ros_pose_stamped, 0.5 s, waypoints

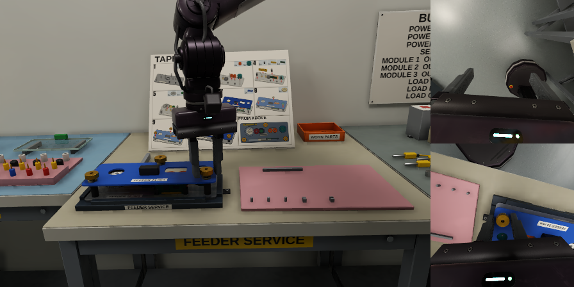R 379 -138 69, 0 0 -100, 53 85 0, 32. L 486 356 158, 0 0 -100, 0 -100 0, 110. Base. Camera -14 278 307, 63 -71 -31, -76 -65 -4
right_pose: {position: {x: 0.3787, y: -0.1376, z: 0.0687}, orientation: {x: 0.275, y: 0.961, z: -0.002, w: 0.002}}
right_gripper: {position: 0.0316}
left_pose: {position: {x: 0.4861, y: 0.3555, z: 0.1578}, orientation: {x: 1.000, y: 0.000, z: -0.001, w: 0.001}}
left_gripper: {position: 0.1100}
base: {forward: 0.0000, left: 0.0000, turn_left: 0.000}

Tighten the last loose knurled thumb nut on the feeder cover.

right_pose: {position: {x: 0.3791, y: -0.1369, z: 0.0690}, orientation: {x: -0.269, y: 0.963, z: -0.002, w: 0.001}}
left_pose: {position: {x: 0.4861, y: 0.3557, z: 0.1577}, orientation: {x: 1.000, y: 0.000, z: -0.001, w: 0.001}}
